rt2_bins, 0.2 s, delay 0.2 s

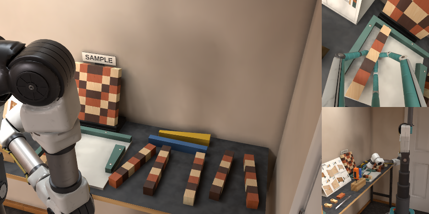R 481 -37 39, 56 -14 -82, -23 -97 0, 31, tips 0 -31 200, 13 10 199, -14 10 199. Base. Camera -566 -449 878, 85 2 -53, 4 -100 2

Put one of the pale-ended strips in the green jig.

0 128 128 128 128 128 128 232 128 113 130 129 133 130 128 133 130 128 128 128
